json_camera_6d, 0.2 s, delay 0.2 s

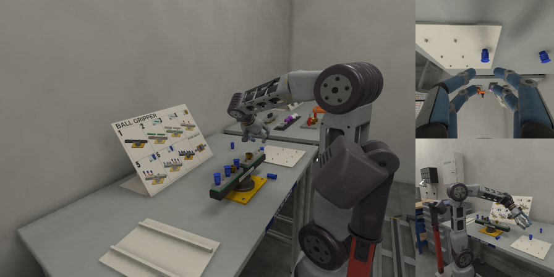R 239 -8 1002, 48 45 75, -80 -11 58, 31, tips 18 -23 146, 18 24 147, -18 23 146, -18 -23 146. Base. Camera 424, -8 -95 -30
{"arm": {"position": [0.239, -0.008, 1.002], "rotation": [-0.349, 0.884, -0.310, -0.804, -0.112, 0.585], "gripper": 0.031, "thumb": [0.018, -0.023, 0.146], "index": [0.018, 0.024, 0.147], "middle": [-0.018, 0.023, 0.146], "ring": [-0.018, -0.023, 0.146]}, "base": [0.000, 0.000, 0.000]}

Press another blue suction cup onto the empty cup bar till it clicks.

{"arm": {"position": [0.250, -0.005, 1.022], "rotation": [-0.355, 0.885, -0.300, -0.799, -0.121, 0.589], "gripper": 0.031, "thumb": [0.018, -0.023, 0.146], "index": [0.018, 0.024, 0.146], "middle": [-0.018, 0.023, 0.146], "ring": [-0.018, -0.022, 0.146]}, "base": [0.000, 0.000, 0.000]}
